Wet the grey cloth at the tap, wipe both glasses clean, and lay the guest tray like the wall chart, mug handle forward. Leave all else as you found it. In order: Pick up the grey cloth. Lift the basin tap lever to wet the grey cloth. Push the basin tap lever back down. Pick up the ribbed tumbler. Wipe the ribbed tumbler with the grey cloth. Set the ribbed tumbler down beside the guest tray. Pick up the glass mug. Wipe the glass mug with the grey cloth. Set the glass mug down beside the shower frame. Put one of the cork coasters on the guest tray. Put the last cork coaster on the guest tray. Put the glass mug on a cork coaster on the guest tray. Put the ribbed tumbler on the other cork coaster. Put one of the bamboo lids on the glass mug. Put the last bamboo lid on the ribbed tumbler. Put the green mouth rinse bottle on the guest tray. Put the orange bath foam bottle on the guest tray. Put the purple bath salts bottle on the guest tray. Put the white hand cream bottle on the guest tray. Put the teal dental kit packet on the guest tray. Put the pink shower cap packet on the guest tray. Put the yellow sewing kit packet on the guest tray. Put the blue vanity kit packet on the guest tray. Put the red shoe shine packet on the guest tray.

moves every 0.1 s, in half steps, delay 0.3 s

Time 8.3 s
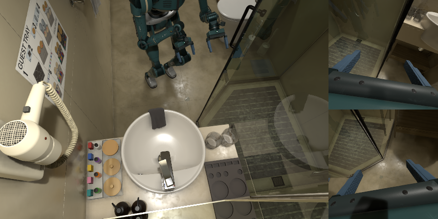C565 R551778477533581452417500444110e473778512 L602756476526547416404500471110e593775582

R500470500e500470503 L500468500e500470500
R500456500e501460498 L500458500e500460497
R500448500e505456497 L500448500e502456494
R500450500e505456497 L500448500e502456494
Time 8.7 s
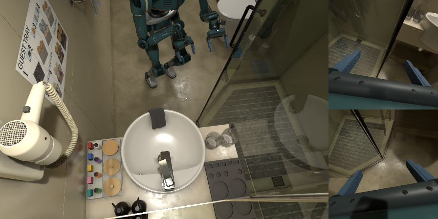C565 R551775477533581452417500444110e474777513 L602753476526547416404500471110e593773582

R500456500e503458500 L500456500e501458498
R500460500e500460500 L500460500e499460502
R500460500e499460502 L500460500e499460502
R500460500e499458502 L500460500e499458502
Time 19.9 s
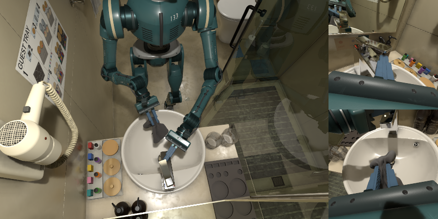C565 R497737334540561432413500450016e429740417 L507726286444521420418500557000e573717398

R531534400491490495500 L502460486
R532530408491492495500 L502472491
R527522423494492495500 L503484500
R515512455 L507496519
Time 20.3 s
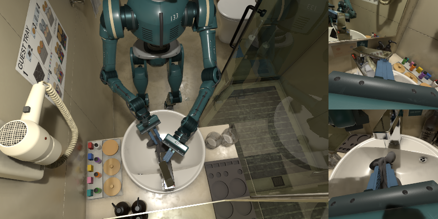C565 R502746312548554431418500442015e430737409 L505720281444521420418500557000e568710393

L517502536
L530502548
L536494544
L528474517
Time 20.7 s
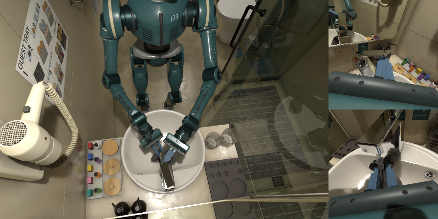C565 R506750299552550431420500440015e435731398 L506718282444521420418500557000e569710393

L519458487
L510450467
L504456461
L491472458
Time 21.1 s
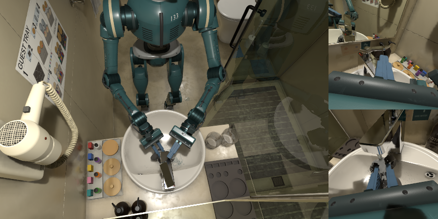C565 R507750299552550431420500440015e435731398 L513714289444520419418500557000e577715399

L481494457
L473506458
L473510461
L481508476
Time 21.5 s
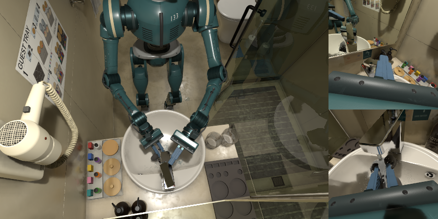C565 R507750299552550431420500440015e435731398 L512706280444521420418500557000e574707392

hold
hold
hold
hold
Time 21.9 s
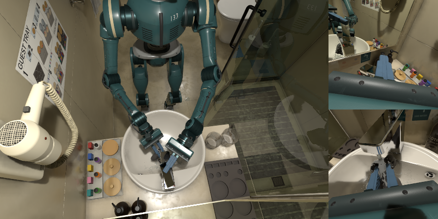C565 R506750299552550431420500440015e435731398 L508708273444521420418500557000e565701387

hold
R502500501
R503500503
hold
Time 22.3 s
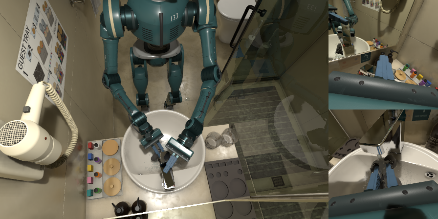C565 R507750299552550431420500440015e435731398 L508708273445521419418500557000e565701387

hold
R502500501
hold
hold
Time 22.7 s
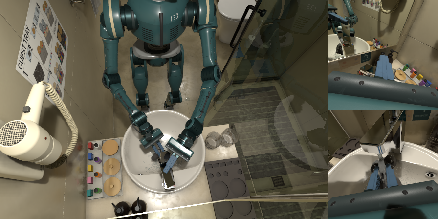C565 R507750299552550431420500440015e435731399 L508708273445521419418500557000e565701387

hold
hold
hold
R503496500
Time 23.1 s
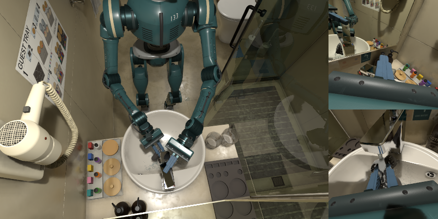C565 R507750299552550431420500440015e435731399 L508708273445521419418500557000e565701387

R504494498
R506492500
R506494500
hold
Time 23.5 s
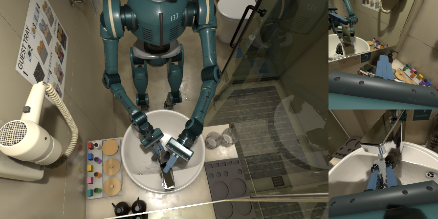C565 R507750299552550431420500440015e436731398 L508708273445521419418500557000e565701387

R501502498
R497506500
R495508503 L499502502
R492512503 L495512512
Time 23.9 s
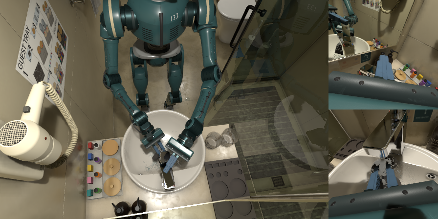C565 R508749299552550431420500440015e436731398 L508708273445521419418500557000e565701387

R493510502 L492526522
R496506502 L493534526
L492534525
R500500500 L492532522
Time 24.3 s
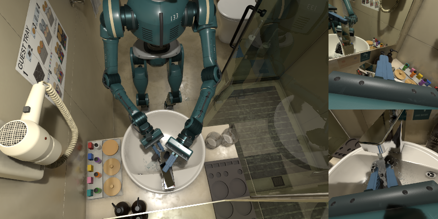C565 R507751299552550431420500440015e435731399 L507710275445521419418500557000e565702388

L494526516
L496516510
hold
hold
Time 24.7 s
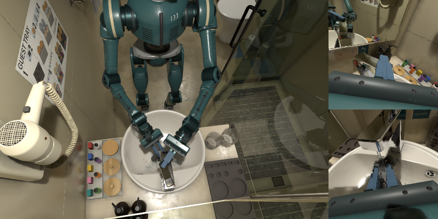C565 R506751299552550431420500440015e435732399 L506716280444521419418500557000e567708391

hold
hold
L500502500
hold
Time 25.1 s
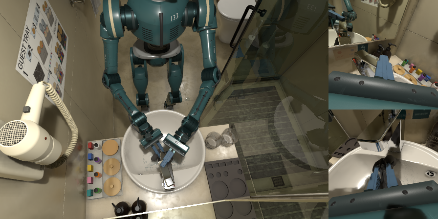C565 R506751299552550431420500440015e435732399 L505717280445520419418500557000e567710392

hold
hold
hold
hold
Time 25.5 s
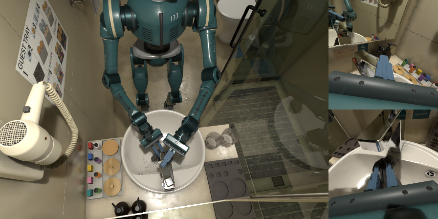C565 R506751299552550431420500440015e435732399 L505717280444520419418500557000e567710392

hold
hold
hold
hold
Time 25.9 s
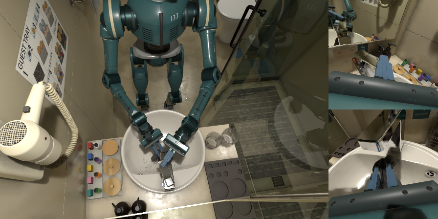C565 R506751299552550431420500440015e435732399 L505717280444520419418500557000e567710392

hold
hold
hold
hold
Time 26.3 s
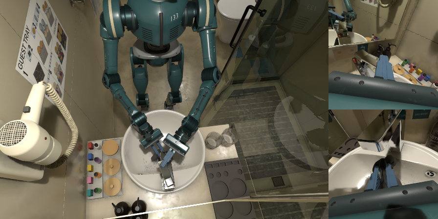C565 R506751299552550431420500440015e435732399 L505717280444520419418500557000e567710392

hold
R486476528505494507500 L500488500
R474454554512488513500 L503474505
R469446566520484517500 L522464530
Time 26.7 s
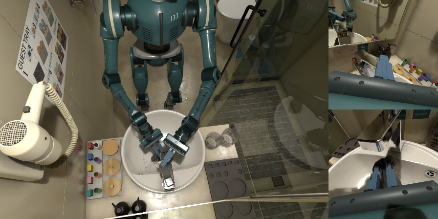C565 R506751299552550431420500440015e435732399 L505717280444520419418500557000e567710392

R470450564524482521500 L542476555503496500540
R473456556526480525500 L554494560507484498540
R475462544525480527500 L555506553513474498540
R476466537523480525500 L551516539514466499540
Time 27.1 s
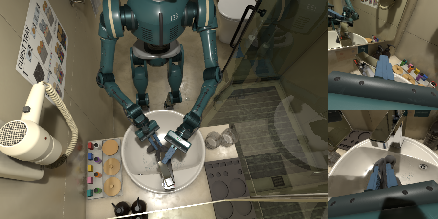C565 R501742310552562441425499434015e428730399 L508713285445521419418500557000e570711394

R477468536521476524500 L547520528514464499540
R478470534520470517500 L543524524515464498540
R479470530516466512500 L543524527515464498540
R485472527512464505500 L542524528515464498540
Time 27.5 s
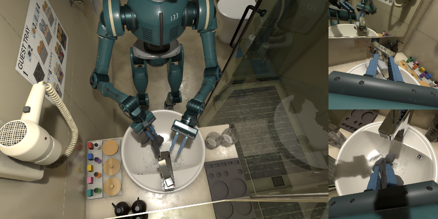C565 R495734319545579459435499424015e422723392 L519714295462529412408497539029e574723404

R487474524507462498500 L542522528515466498540
R489478519505462491500 L543522527515464498539
R493480515503462487500 L540524527514464499500
R493482515502462486500 L540526524513464501500
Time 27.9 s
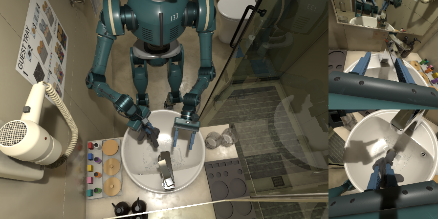C565 R491728325547586479455503411015e420716386 L529719301486540409401496514065e568729410

R493482515501464487500 L541526523514466502500
R493484515501466487500 L541524520514466502500
R494486513501470487500 L541524520513464503500
R496490507501482493500 L541526520512464505500
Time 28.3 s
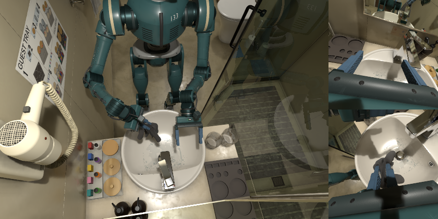C565 R489724329559581495481508402014e418714385 L538724307509549413401496487100e562732413

R497496503500492497500 L541524517512464505500
R502500501 L541524514510464506500
L542524513509464508500
L539526513509464508500
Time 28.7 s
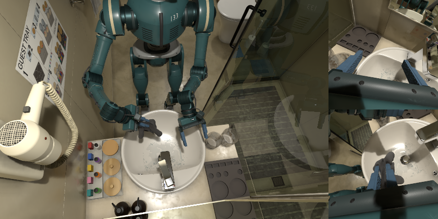C565 R488721331564577506498510400014e417712385 L547729311529557423408496462100e557733414

L540524511509464508500e492488485
L539524510509466508500
L540524511511466509500
L538524514511464509500
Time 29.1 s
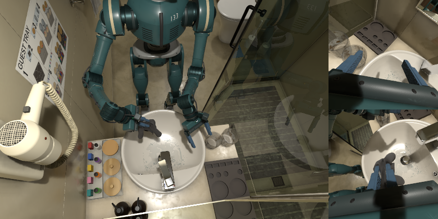C565 R488721331564576506498509400014e417713385 L556735314545564438422495438100e553732412

L536524513508464509500
L536524513508466509500
L538522512509466508500
L538524512509464508500
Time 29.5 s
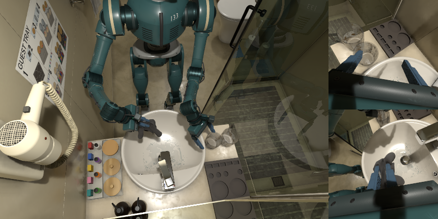C565 R488721331564576506498509400014e417712385 L564740317555571456442495419100e551729408

L535524512509464508500
L532522512509468508500
L528518511506472508500
L516510506503484505500
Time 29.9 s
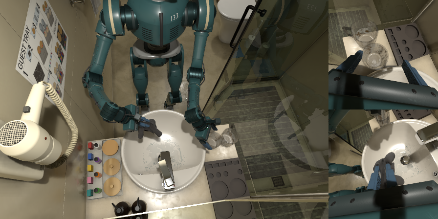C565 R488721331564576506498509400014e417712385 L573745319559577476465497406100e550725404

L506504502502494501500
hold
hold
hold
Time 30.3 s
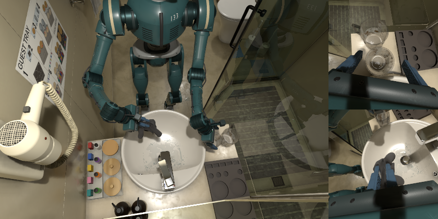C565 R488721331564576506498509400014e417712385 L577748321559580489481500402100e550720400

hold
hold
hold
hold
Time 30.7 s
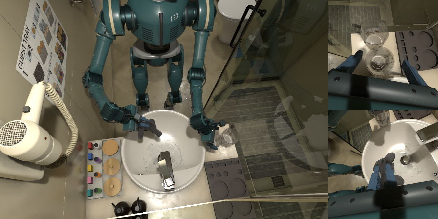C565 R488721331564576506498509400014e417712385 L577748321559580489482500402100e550720400

hold
hold
hold
hold
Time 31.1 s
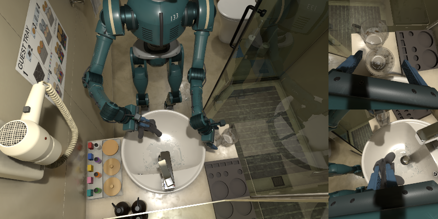C565 R488721331564576506498509400014e417712385 L577748321559580489482500402100e551720400

L503508500499498489500
L506518500496496478500
L507522501495496472500
L509522502495494469500
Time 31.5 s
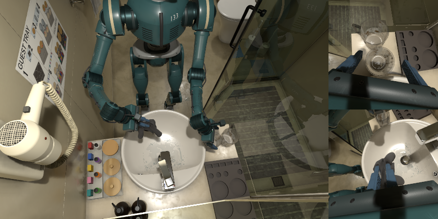C565 R488721331564576506498509400014e417712385 L578748321560579489482500402100e551720400

L507522501495494469500
L506524500495496472500
L504526501495496475500
L504530501496496480500
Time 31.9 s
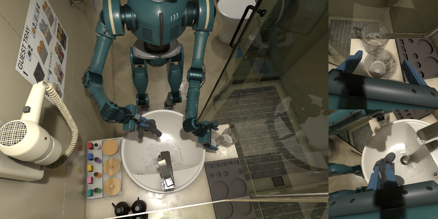C565 R488721331564576506498509400014e417712385 L579753321576564489486500401100e550721401

L503534500499498489500
L500534500
L500522500
hold
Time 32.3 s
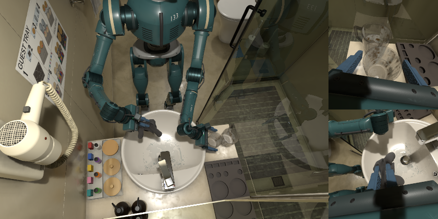C565 R488721331564576506498509400014e417712385 L580760322586550490488500401100e548720400

hold
L500500500500500500460
L499500502500500500460
L500500500500500500460
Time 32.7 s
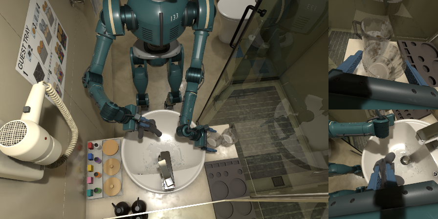C565 R488721331564576506498509400014e417712385 L580763322586550490488500401100e548718398

L500500500500500500460
L500500500500500500490
L500500500500500500490
L500494500500500500490
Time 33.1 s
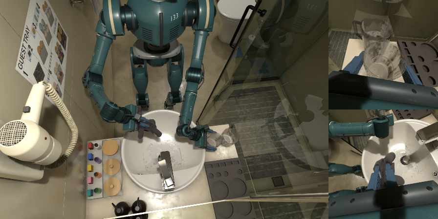C565 R488721331564576506498509400014e417712385 L580763322586550490488500401083e548718398

L500468500
L500436500
L500416500
L502410501
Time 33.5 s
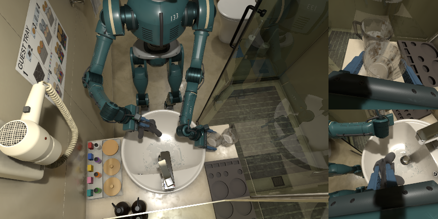C565 R488721331564576506498509400014e417713385 L580762322586550490488500401082e548718399

L502416501
L502426501
L500456500500500500500
L500484500
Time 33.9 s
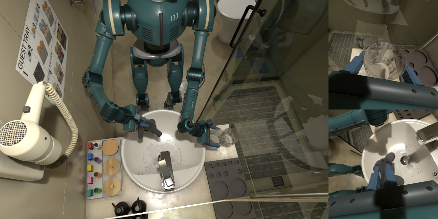C565 R488721331564576506498509400014e417712385 L580745322586550490488500401082e549720400

hold
hold
hold
hold
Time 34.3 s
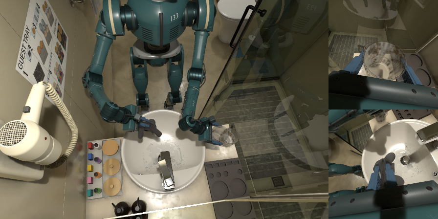C565 R488721331564576506498509400014e417712385 L580737322586550490488500401082e550720399

hold
hold
hold
hold
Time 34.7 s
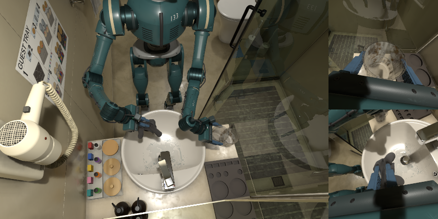C565 R488721331564576506498509400014e417712385 L580737322586550490488500401082e550720399

hold
R526494504 L490498502500514500500
R553488506 L480498501500528500500
R573482508 L478500504500536500500
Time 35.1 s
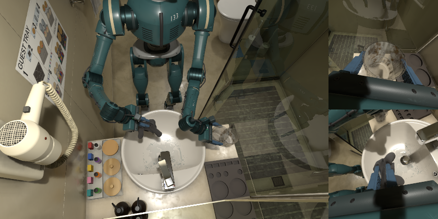C565 R488721331564576506498509400014e417712385 L580737322586550490488500401082e550720399

R577482506 L476500503500538500500e523542544
R571482506 L475500505500538500500
R556486506 L472498505500538500500
R531490504 L472498505500538500500
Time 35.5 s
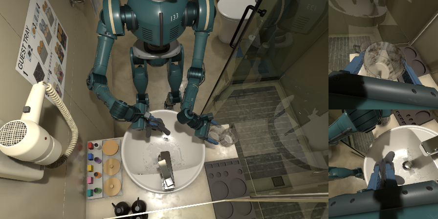C565 R500719332564576506499509400014e423712382 L576737322582551472468500405082e551726405

L472498505500538500500
L472498505501538498500
L472498505500538500500
L472500505500538500500
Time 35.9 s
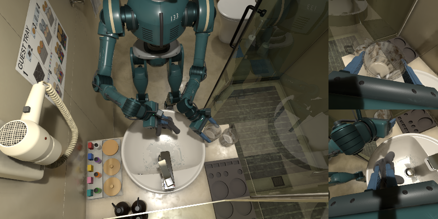C565 R510716333564577506498509400014e431710379 L570737323570551450442500419082e556734415

L471500506502538501500
L469498508502538501500e537508527
L469498508500538500500
L469500508500538500500
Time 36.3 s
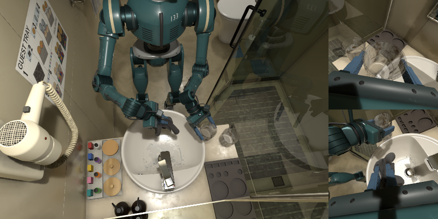C565 R510716333564576506498509400014e431710379 L564737324553552432421501439082e561738423

L465500507500538500500
L461504508500538500500
L455508509498538499500
L450512509500538497500
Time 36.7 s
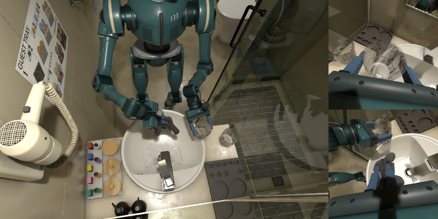C565 R510716333564576506498509400014e431710379 L557737326531552421407500464082e569740429

L444514510498538496500
L435522510498538496500
L430526510498538496500
L424530511497538495500e520494499
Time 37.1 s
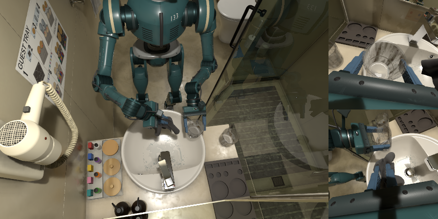C565 R510716333564577506498509400014e431710379 L546739328508552415400502492082e576740433

L420532510497538495500
L411530508498536493500
L403526505497532495500
L404516501498520496500
